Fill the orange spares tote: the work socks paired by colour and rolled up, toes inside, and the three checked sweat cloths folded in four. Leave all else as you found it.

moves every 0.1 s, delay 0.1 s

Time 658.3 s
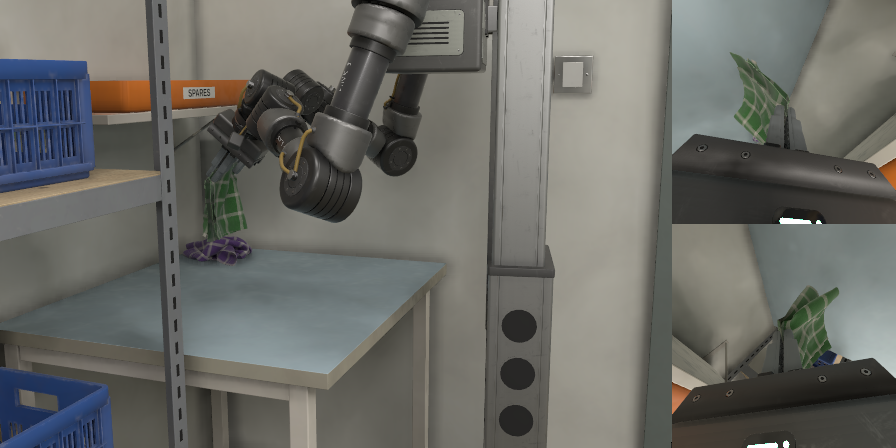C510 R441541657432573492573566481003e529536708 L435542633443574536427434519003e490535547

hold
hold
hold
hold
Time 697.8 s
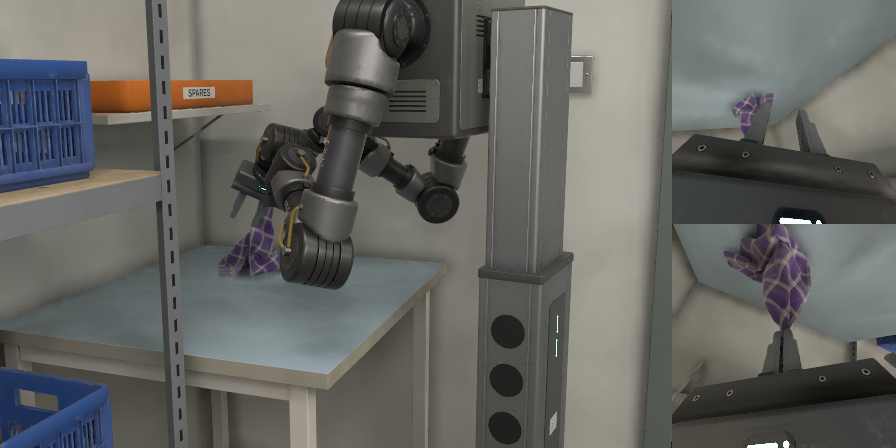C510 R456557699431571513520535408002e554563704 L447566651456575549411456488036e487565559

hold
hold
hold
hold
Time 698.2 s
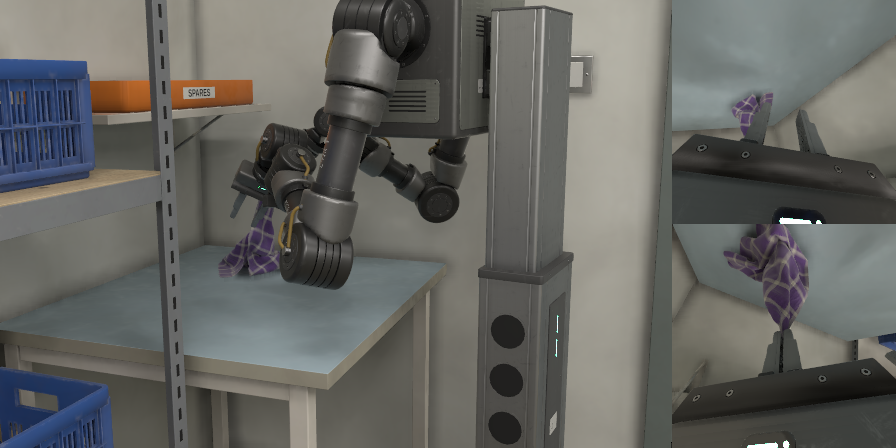C510 R456557699431571513519535408002e554563704 L447566651456575549411456488036e487565559

hold
R501498500 L500499500
R501493500e501493501 L500494500e500493500
R500486500e501485501 L500486500e500485500
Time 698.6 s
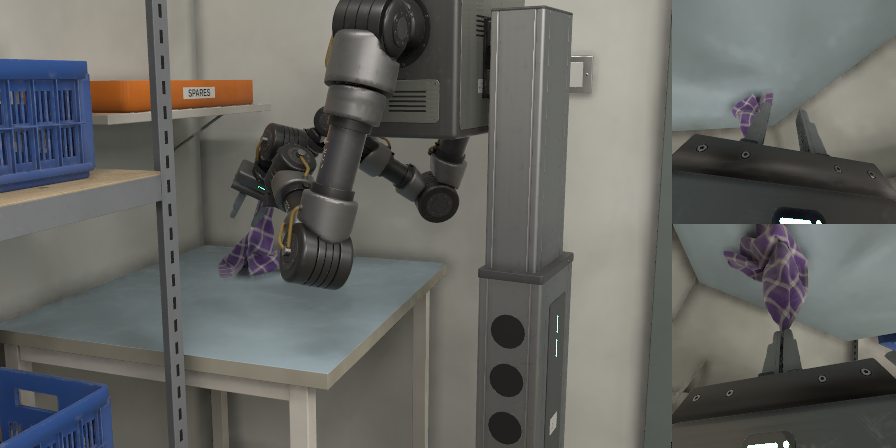C510 R456556699431571513519535408002e554562705 L447566651456575549411456488036e487565560

R500478500e500478500 L500477500e500478501
R500472499e498475503 L501472500e500477503
R500470500e497474504 L501470500e500477505
R500474500e499476502 L500474500e500477503
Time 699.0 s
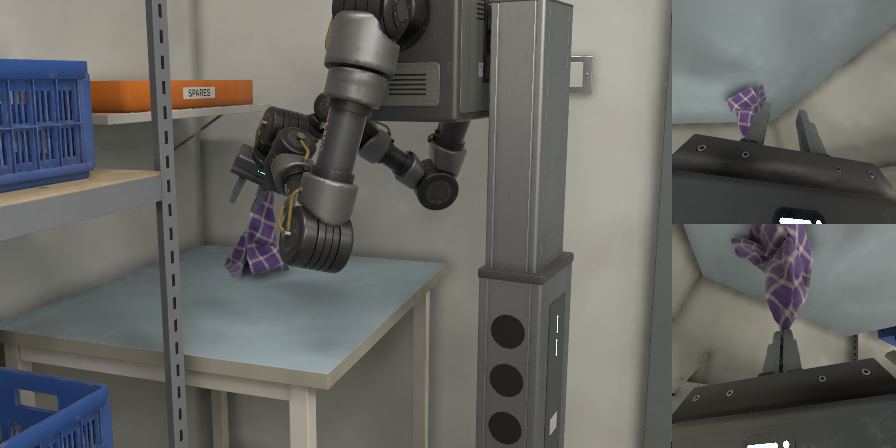C510 R456547699431571513519535408002e554556705 L447557651456575549411456488036e487559560

R500478500e501478499 L500477500e500477500
R500478500e501477499 L500478500e500477500
R500477500e501477500 L500477500e500477500
R500477500e501477500 L500478500e500477500
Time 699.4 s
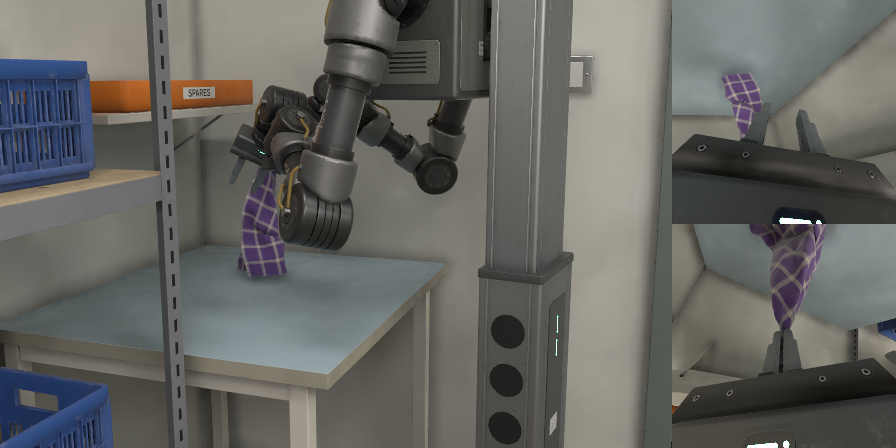C510 R456538699431571513519535408002e553546705 L447548651456575549411456488036e487550561

R500478500e501477500 L500478500e500477499
R500481500e503478498 L500481500e500476497
R500488500e505483496 L500487500e500481495
L500495499
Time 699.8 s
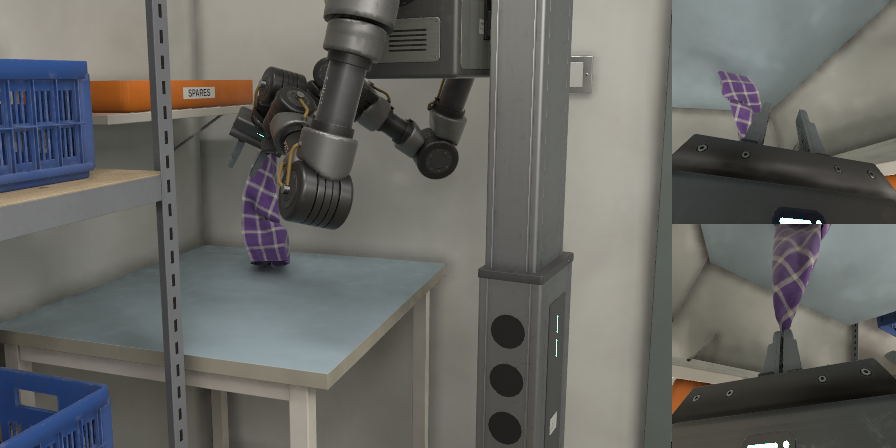C510 R456530699431571513520535408002e554537705 L447539651456575549411456488036e488540560

hold
hold
hold
hold
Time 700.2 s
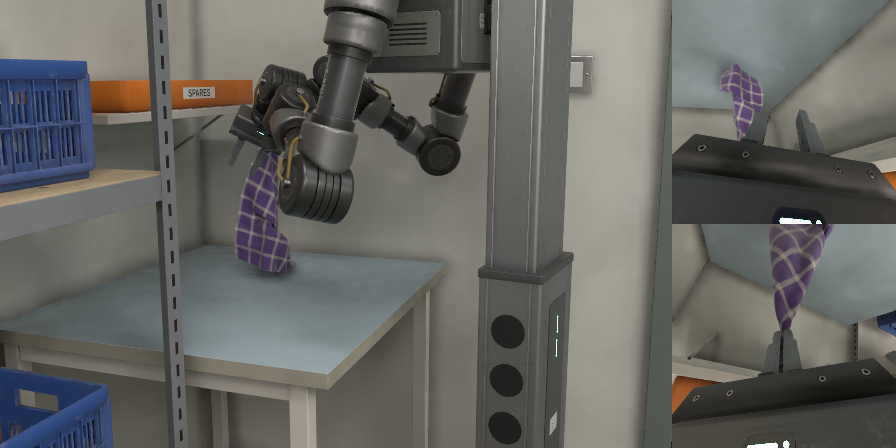C510 R456529699431571513519535408002e555535704 L447539651456575549411456488036e488538559

hold
hold
hold
hold
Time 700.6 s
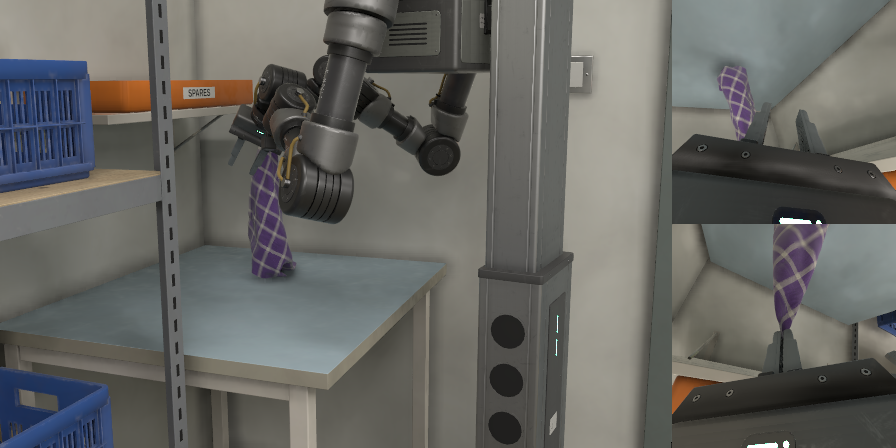C510 R456529699431571513519535408002e554535704 L447539651456575549411456488036e488538559

hold
hold
hold
hold
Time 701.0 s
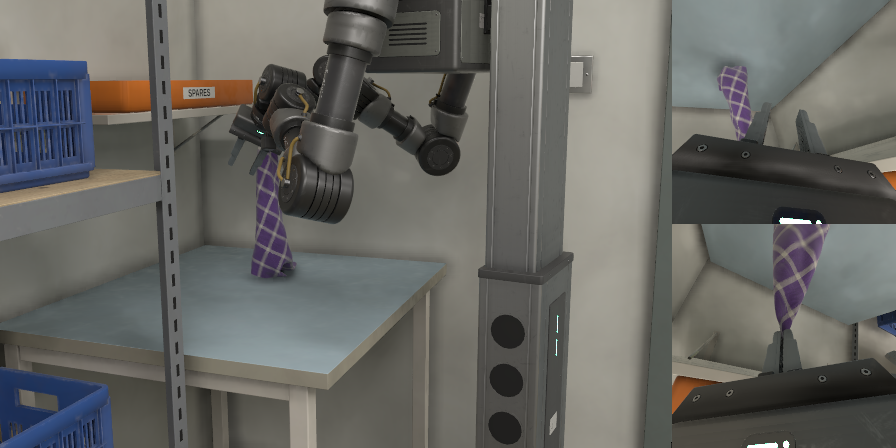C510 R456529699431571513519535408002e554535704 L447539651456575549411456488036e488538559

hold
hold
hold
hold
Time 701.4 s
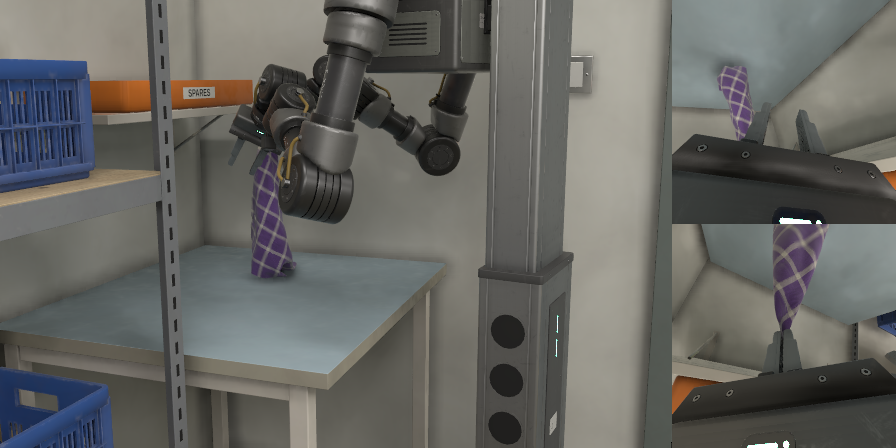C510 R456529699431571513519535408002e554535704 L447539651456575549411456488036e488538559

hold
hold
hold
hold
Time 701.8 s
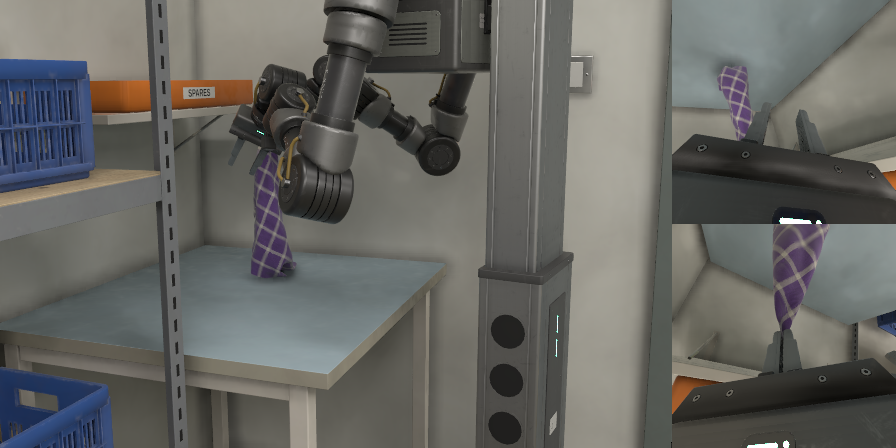C510 R456529699431571513519535408002e554535704 L447539651456575549411456488036e488538559

hold
hold
hold
hold
hold
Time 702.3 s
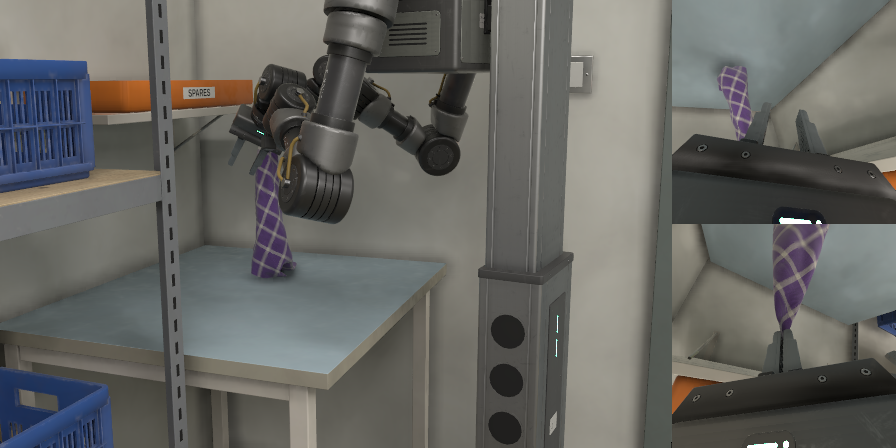C510 R456529699431571513519535408002e554535704 L447539651456575549411456488036e488538559

hold
hold
hold
hold
hold
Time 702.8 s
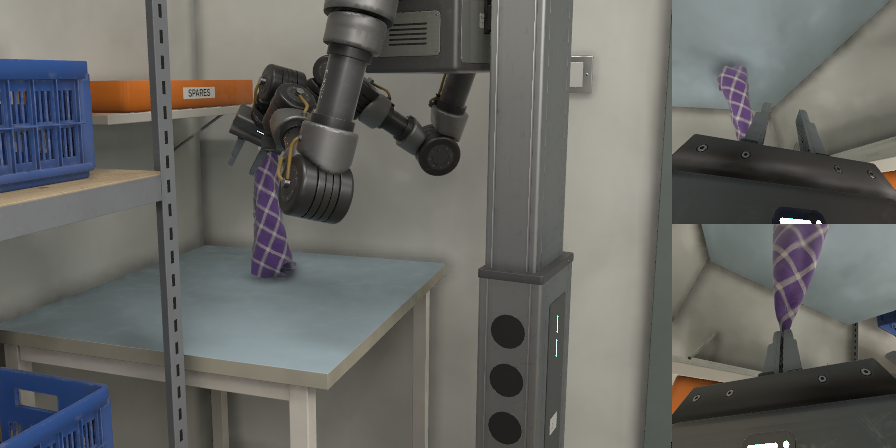C510 R456529699431571513519535408002e554535704 L447539651456575549411456488036e488538559

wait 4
R501496499500500501500 L503505499501499499500
R501493499500500502500 L506511498502498497500
R501489498500499502500 L510519496504497495500
R501486498500498503500 L512523496506497494500
R501483497501498503500 L514525496506497493500e553508497
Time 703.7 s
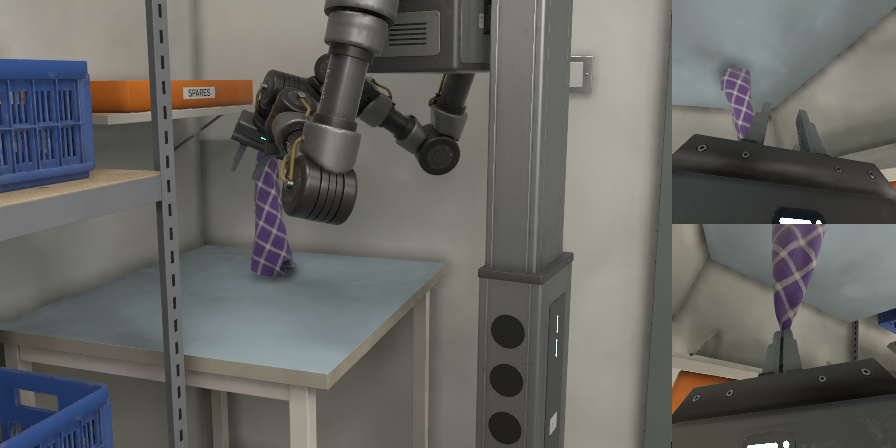C510 R456527699430570512519536409002e554535705 L449543650458575550410459485036e490538557

R501484497501499503500 L513525497506496494500e590509523
R501484499501499503500 L513526496506496494500e608501545
R502484499500499504500 L513528494506495493500e590493542
R502482498500499504500 L515528494506496493500e554490520
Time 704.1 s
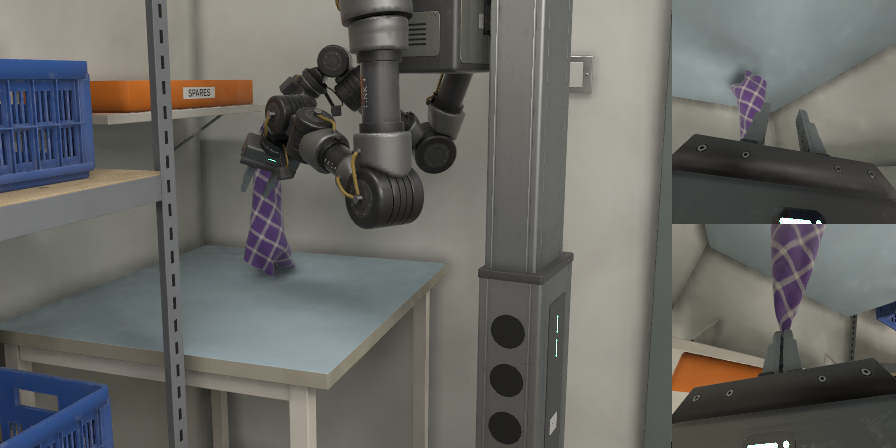C510 R456521698427567512520538409002e552534707 L455553649462574555407469478036e521541564

R500481495500499504500 L516527495508496493500
R499479494501499504500 L518526498509496494500
R500479495501499505500 L518523499509496494500
R502482498501499504500 L517519501507497495500
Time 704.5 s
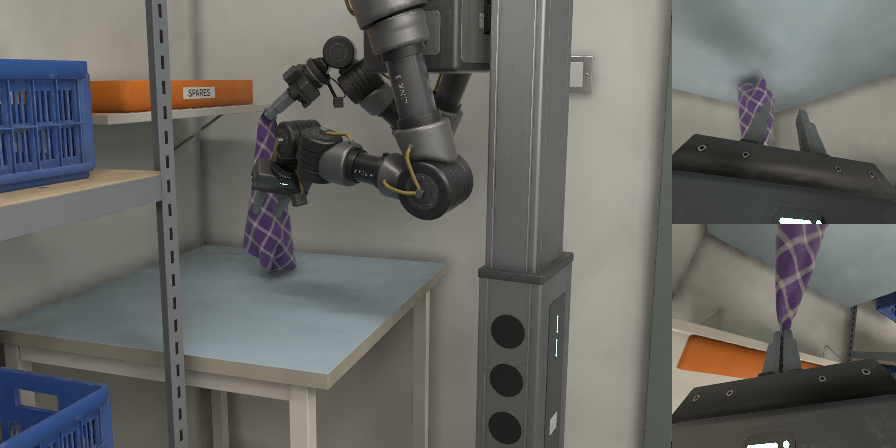C510 R457512696422562511519539410002e550532710 L462564648466571561407481469036e540537566

R503487499500499503500 L513515502505498496500
R501492499500499502500 L507509501504498498500
R499496498 L503506500
R499498498500500501500 L501503499
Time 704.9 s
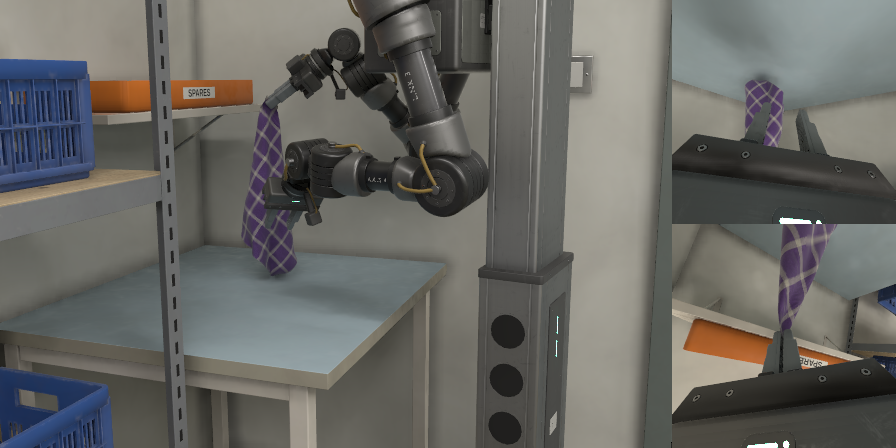C510 R458508696420559510518540410002e549532711 L466569648467569565407488466036e543536564

L501501500
hold
hold
hold
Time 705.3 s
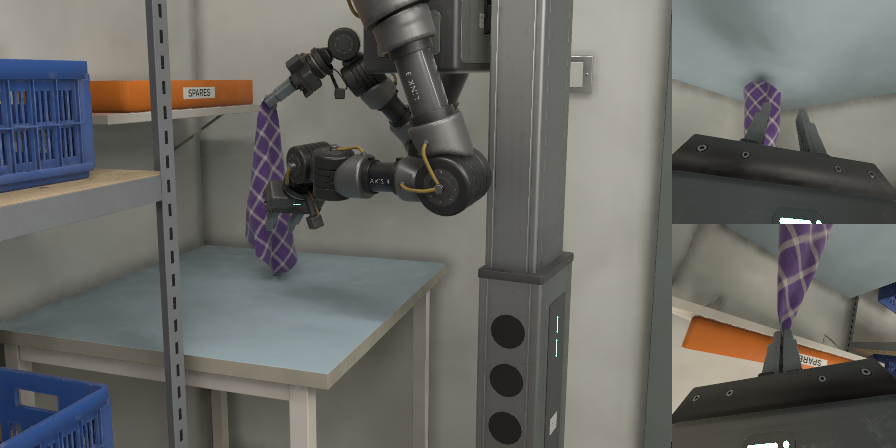C510 R458507695419558510518540410002e549532711 L466570648467568565407488465036e544535564

hold
hold
hold
hold
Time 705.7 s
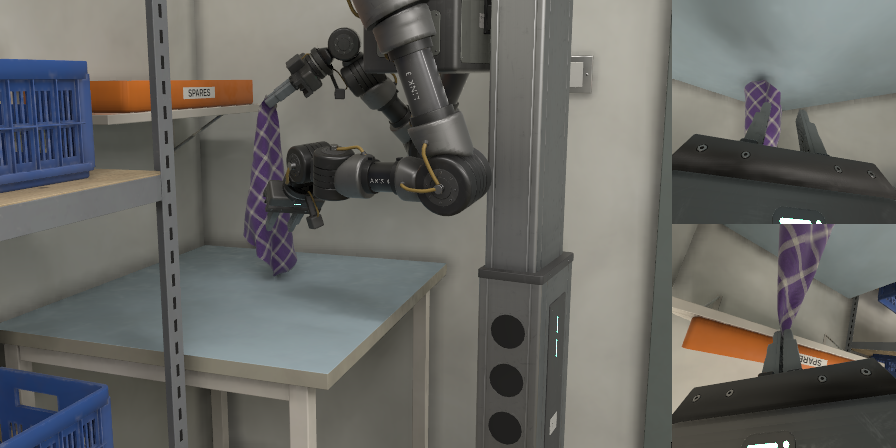C510 R457507695420558510518540410002e549532711 L466570648467568565407488465036e544535564

hold
hold
hold
hold
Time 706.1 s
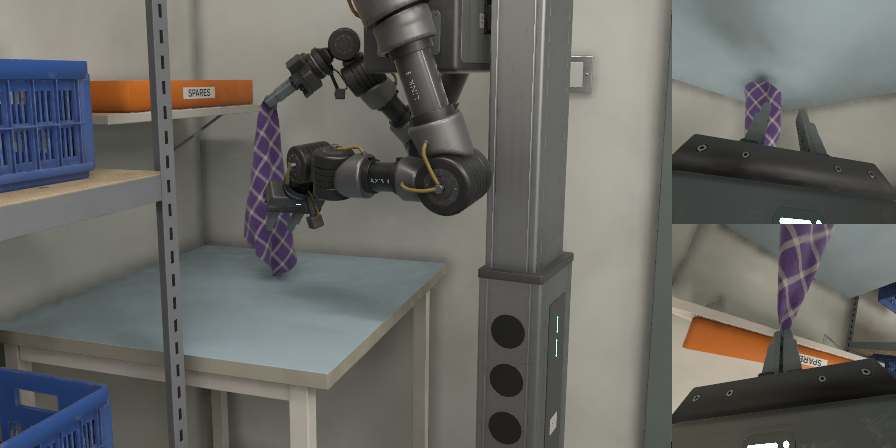C510 R458507695420558510518540410002e549532711 L466570648467568565407488465036e544535564

hold
hold
hold
hold
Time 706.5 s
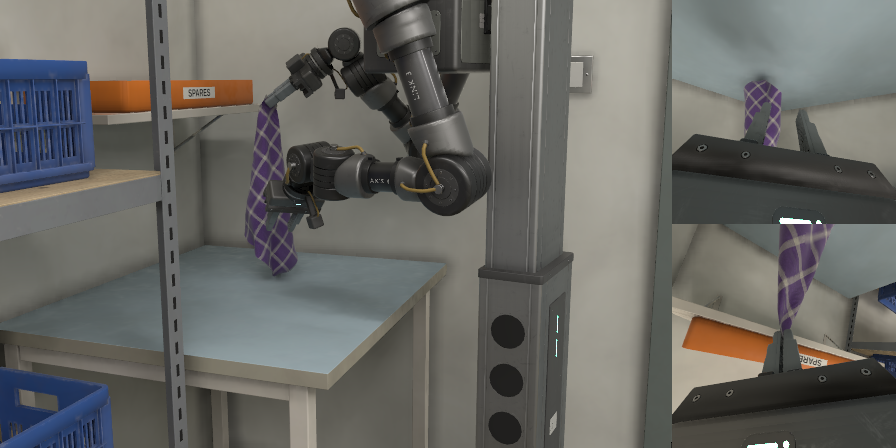C510 R458507695420558510518540410002e549532711 L466570648467568565407488465036e544535564

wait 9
R500499500497502501500
R500498500494505501500
R499498500489508502500
R499498500486510503500
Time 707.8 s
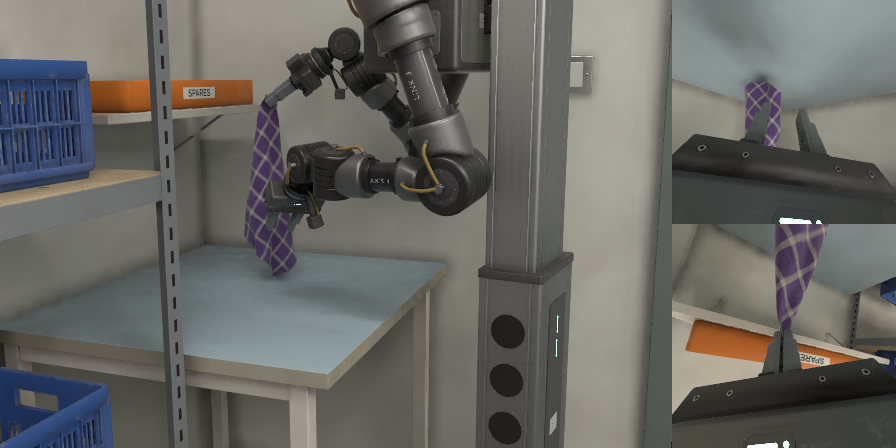C510 R457507695419558511514536408002e549532711 L466570648467568565407488465036e544535564

R499498499484510503500
R499497499484511503500
R499497499483511503500
R499497500484511503500
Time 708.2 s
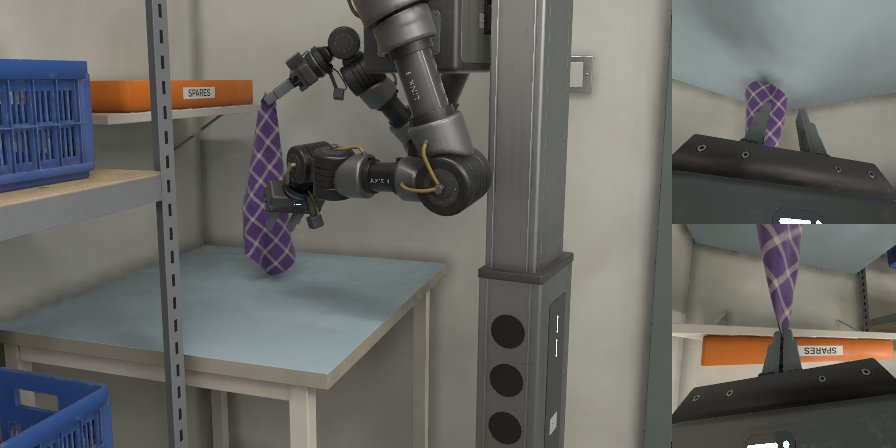C510 R457506695418557510497513401002e549533708 L466570648467568565407488465036e544535564

R499497500484511503500
R499498500484511503500
R499498500484511502500
R500499499484511502500
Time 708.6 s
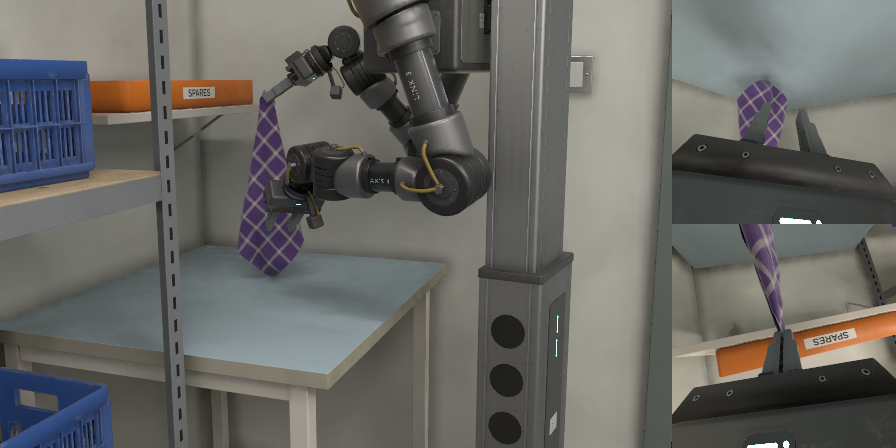C510 R457505695418556509482490402002e549533706 L466570648467568565407488465036e544535564

R499499499484511501500
R500500499484512501500
R499500500484512500500
R500500500484511500500
